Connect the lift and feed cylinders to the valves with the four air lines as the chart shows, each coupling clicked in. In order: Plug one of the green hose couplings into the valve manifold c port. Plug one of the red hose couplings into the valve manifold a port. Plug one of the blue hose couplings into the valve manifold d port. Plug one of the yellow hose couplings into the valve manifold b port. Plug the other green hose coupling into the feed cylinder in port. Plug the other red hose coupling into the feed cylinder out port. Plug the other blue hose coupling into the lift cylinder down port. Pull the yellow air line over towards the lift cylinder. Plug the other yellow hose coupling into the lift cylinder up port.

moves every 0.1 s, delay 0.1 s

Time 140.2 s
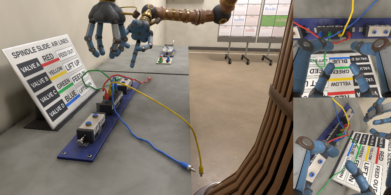C522 R483546517472555421405476517027t500477663i644500659m500524662r356500660e607510589 L463541466494600494559498419060t500540679i540500679m500460679r460500679e489466368

hold
hold
hold
hold
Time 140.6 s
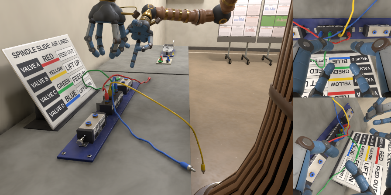C522 R483546517472555421405476517027t500477663i644500659m500524662r356500660e607510589 L463541466494600494559498419060t500540679i540500679m500460679r460500679e489466368

hold
hold
hold
hold
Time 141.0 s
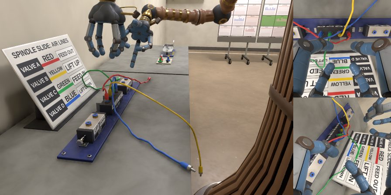C522 R483546517472555421405476517027t500477663i644500659m500524662r356500660e607510589 L463541466494600494559498419060t500540679i540500679m500460679r460500679e489466368

hold
hold
hold
hold
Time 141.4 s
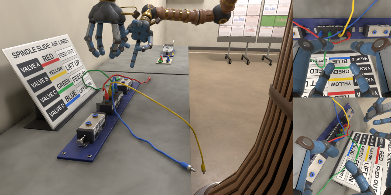C522 R483546517472555421405476517027t500477663i644500659m500524662r356500660e607510589 L463541466494600494559498419060t500540679i540500679m500460679r460500679e489466368

hold
hold
hold
hold
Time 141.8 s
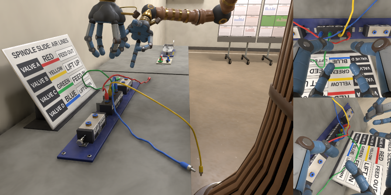C522 R483546517472555421405476517027t500477663i644500659m500524662r356500660e607510589 L463541466494600494559498419060t500540679i540500679m500460679r460500679e489466368

hold
hold
hold
hold
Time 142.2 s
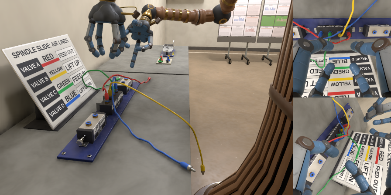C522 R483546517472555421405476517027t500477663i644500659m500524662r356500660e607510589 L463541466494600494559498419060t500540679i540500679m500460679r460500679e489466368

hold
hold
hold
R500500503502501500500t500501500i502500498r498500498
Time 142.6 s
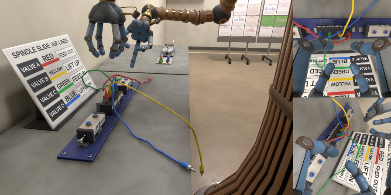C522 R483546517472555421405476517027t500477663i644500659m500524662r356500660e607510589 L463541466494600494559498419060t500540679i540500679m500460679r460500679e489466368

R498501508504502500500t500502499m500498499
R494501516507504500500t500507495i499500500m500489493r501500500
R491503523510506500500t500501500i503500497m500499500r497500497e495485513
R489504529513508499500t500505497i501500499m500492495r498500498
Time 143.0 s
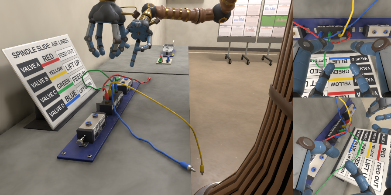C522 R481547523468561427405474520018t500481660i641500662m500518659r359500662e606507593 L463541466494600494559498419060t500540679i540500679m500460679r460500679e489466368

R489505532515508499500t500498503i505500495m500503504r494500495
R488505534516509499500t500502499i504500497m500497499r496500496
R487505534516509499500t500506497i500500499m500491495r500500499
R487505532515509498500t500498501i505500496m500502502r496500496e485480513
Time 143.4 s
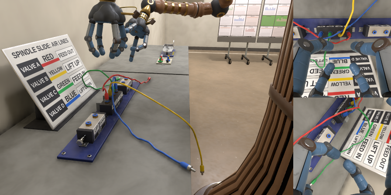C522 R475551538462575447408471526016t500482661i642500661m500517660r358500661e604499599 L463541466494600494559498419060t500540679i540500679m500460679r460500679e489466368

R487505531514508495500t500496503r497500497
R488505531513508493500t500495504r497500497
R488505529512508491500r497500497
R488506528512508489500r493500494 L500498502502500500500
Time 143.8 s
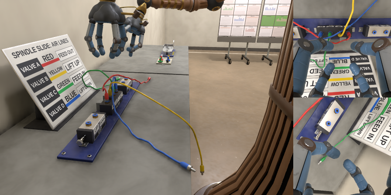C522 R469554553463587467409473531020t500480663i646500658m500519662r362500664e594490604 L463541466494600494559498419060t500540679i540500679m500460679r460500679e489466368

R488506527511508488500 L500496506504499500500
R489506527511508488500e460476501 L500494513508499500500e501503499
R489506527511508489500 L499492520512498500500e503507498
R489507526511507489500 L499490524515497499500e505512497
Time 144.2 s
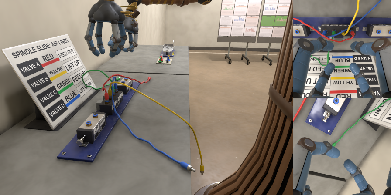C522 R465557565475595483409483537020t500480663i646500658m500520662r355500659e583482604 L462540470494600500559503419060t500540679i540500679m500460679r460500679e490467368

R490511523510506489500 L499489527516497499500e506515497
R492520517508505490500 L498488529517497500500e507517497
R495530511505503491500 L498488530518497500500e508519498
R498538506502502493500 L498488530518497500500e509521499
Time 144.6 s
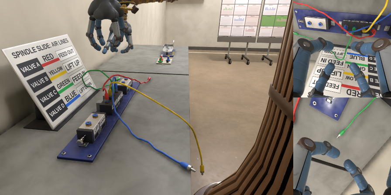C522 R460565576492600499411494545020t500480663i646500658m500520662r354500658e565477599 L461535485495597525563523426060t500540679i540500679m500460679r460500679e493474366

R500542502501501495500 L499488530518498500500e509521500
R501541499501500497500 L499489530518498500500e510522501
R501537498 L498489529518497500500e511523502
R502531498500500500500 L499490526516497500500e511522503
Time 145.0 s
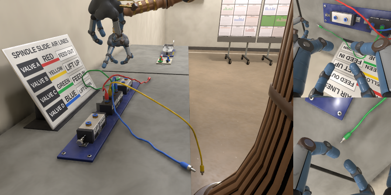C522 R459583578500600500411500546020t500480663i646500658m500520662r354500658e559484592 L459530499494587548566540436060t500540679i540500679m500460679r460500679e497483367

R502524498 L500491522514497500500e510520504
R501516498 L500493515511498500500e507514503
R501510498 L500496509507499500500e505510503
R501503499 L500498503
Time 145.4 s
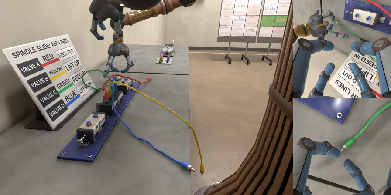C522 R460593578500600499411501546020t500480663i646500658m500520662r354500658e558487590 L459526508493578562568549446060t500540679i540500679m500460679r460500679e499488367

hold
hold
hold
hold
R500502499
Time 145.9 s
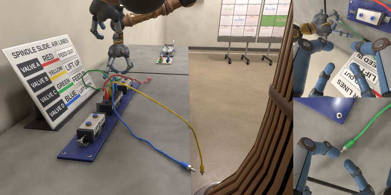C522 R460594578500600499411500546020t500480663i646500658m500520662r354500658e558487589 L459526509492577564569551448060t500540679i540500679m500460679r460500679e500490368

R500506499501499500500 L501499499
R500509498
R500511498501499500500
R501512498
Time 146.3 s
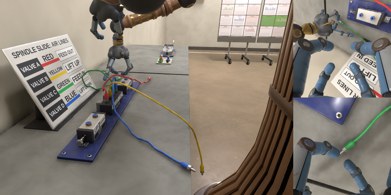C522 R459598578500600500411500545020t500480663i646500658m500520662r354500658e556489587 L458526510492577564569551448060t500540679i540500679m500460679r460500679e500490368

R501510498
R501506499
R501503499
R501501499
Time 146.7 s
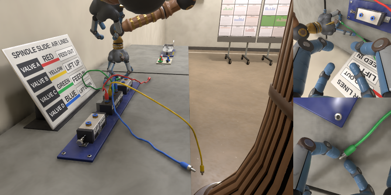C522 R459602578500600501410500544020t500480663i646500658m500520662r354500658e556491585 L458526510492577564569551448060t500540679i540500679m500460679r460500679e500490368

hold
hold
Rt500503500m500498501
Rt500505500m500496501
Rt500505500m500495500
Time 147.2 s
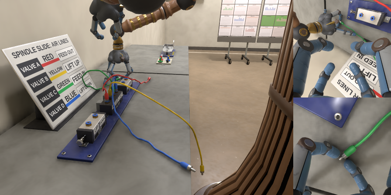C522 R459602578500600501410500544018t500481663i646500658m500519663r354500658e556491585 L459526510492577564569551448060t500540679i540500679m500460679r460500679e500490368

Rt500505500m500494500
Rt500505500m500494500
Rt500505500m500495500
Rt500505500m500494500
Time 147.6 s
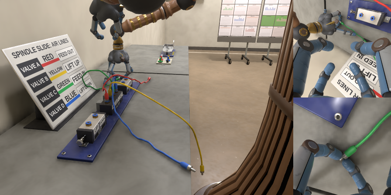C522 R459602578500600501410500544007t500487663i646500658m500513663r354500658e556491585 L459526510492577564569551448060t500540679i540500679m500460679r460500679e500490368

Rt500506495i497500502m501490493r502500502
Rt500509492i493500506m501485488r506500505
Rt500507495i492500506m500489492r509500507
Rt500505497i492500506m500493495
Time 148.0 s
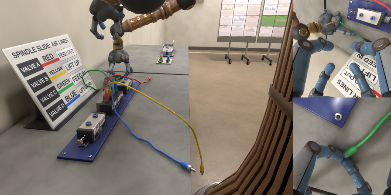C522 R459602578500600501410500544000t500491662i642500661m500509662r358500661e556491585 L459526510492577564569551448060t500540679i540500679m500460679r460500679e500490368

Ri492500506m500492495r507500505
Rt500506496i492500506m500491493r507500505
Rm500490493r507500505
Rt500507495i492500505m500489492r504500503
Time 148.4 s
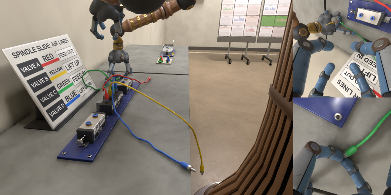C522 R459602578500600500410500544000t500491663i638500664m500509663r366500667e556491585 L459526510492577564569551448060t500540679i540500679m500460679r460500679e500490368

Ri494500504r502500501
Rt500508494m500488491
Rm500487490r501500500
Rt500508493m500486489
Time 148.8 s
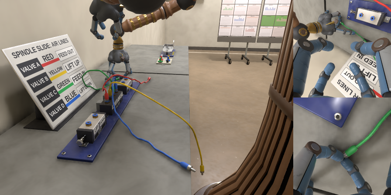C522 R459602578500600500410500545000t500491663i635501666m500509663r368500668e556491585 L459526510492577564569551448060t500540679i540500679m500460679r460500679e500490368

R501499499t500509493r501500501
R501497499m500485488
R501493498t500510492m500484487r502500501
R502488498i496500503r502500501
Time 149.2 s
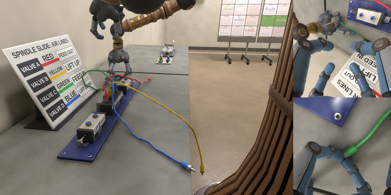C522 R459602578500600500410500545000t500491663i633500667m500509663r368500669e556491585 L458526510492577564569551448060t500540679i540500679m500460679r460500679e500490368

R501478499t500511491i495500503m500483486r503500502e498490506
R501469499t500510492i492500505m500484487r507500504e498485509
R501460499t500511491i492500505m500483486r508500505e500483511
R501456500499499500500t500512490i492499505m500481484r509500505e501483512
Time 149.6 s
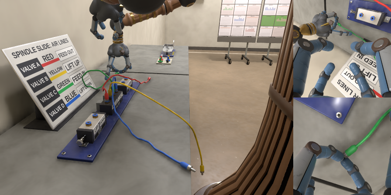C522 R459589577500600501410499544000t500491663i625501673m500509663r375500672e558485591 L458526510492577564569551448060t500540679i540500679m500460679r460500679e500489368

R502458502496498500500t500513489m500480483r506500503e504484512
R503464505493497501500i498500501m500479482e507488511 L501499500
R505472507490496502500t500513488m500479481r500500499e510494509 L502498504
R506479511488495503500t500514488i501500499m500478481r497500499e512499507 L504497511
